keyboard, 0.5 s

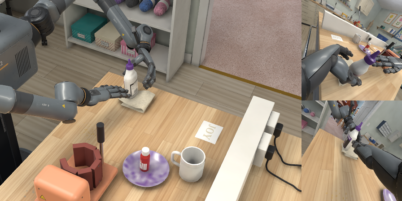R -126 1066 1150, 21 96 16, 76 -27 60, 28, tips 57 103 74, 33 142 97, 6 152 101, -22 144 97. L -10 1035 1304, -54 42 -73, -82 -4 57, 82, tips 17 2 123, 28 -97 125, 6 -96 125, -17 -96 121. Camera 1982, 3 66 75, 100 -5 0

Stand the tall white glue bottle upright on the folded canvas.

R> a7 r14 s5 L> d35 r28 w48 z2
